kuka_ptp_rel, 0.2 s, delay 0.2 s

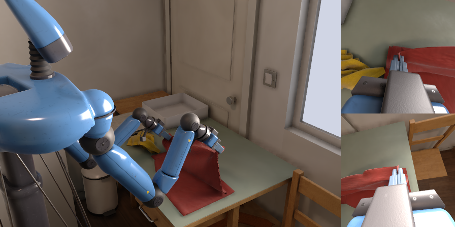R joints 14 26 128 0 -111 0, 581 -338 233, 66 -16 -74, -24 -97 0, 4. L joints -16 23 105 -1 -85 1, 658 56 118, 66 -17 -74, -24 -97 0, 4. Torso joints 577. Base. Camera -419 -1069 949, 64 65 -41, 71 -71 -2

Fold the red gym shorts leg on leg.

R: GRIP(2.4)
L: GRIP(2.3)
